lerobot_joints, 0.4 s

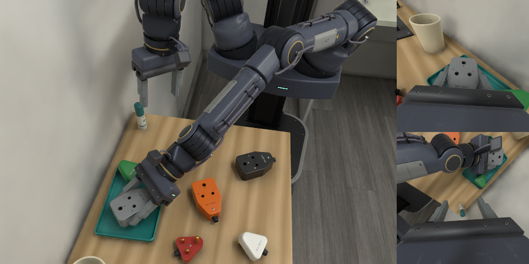R joints -26 36 -25 68 -11 74 131, 573 -193 223, 12 -7 -99, 83 -55 14, 72. L joints -32 91 -29 31 59 13 128, 777 -197 40, 72 -49 -49, -57 -82 0, 60. Torso joints 407. Camera 1038 76 708, -61 -23 -76, -35 94 0
{"right_j1.pos": -26.4, "right_j2.pos": 35.7, "right_j3.pos": -24.7, "right_j4.pos": 68.2, "right_j5.pos": -10.7, "right_j6.pos": 74.1, "right_j7.pos": 131.1, "right_grip.pos": 65, "left_j1.pos": -31.7, "left_j2.pos": 91.2, "left_j3.pos": -29.2, "left_j4.pos": 30.8, "left_j5.pos": 59.5, "left_j6.pos": 12.7, "left_j7.pos": 128.5, "left_grip.pos": 54, "t1.pos": 406.9}

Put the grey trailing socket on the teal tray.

{"right_j1.pos": -26.4, "right_j2.pos": 35.7, "right_j3.pos": -24.7, "right_j4.pos": 68.3, "right_j5.pos": -10.7, "right_j6.pos": 74.1, "right_j7.pos": 131.1, "right_grip.pos": 65, "left_j1.pos": -30.9, "left_j2.pos": 91.7, "left_j3.pos": -27.7, "left_j4.pos": 30.7, "left_j5.pos": 59.7, "left_j6.pos": 12.1, "left_j7.pos": 126.6, "left_grip.pos": 45, "t1.pos": 407.0}
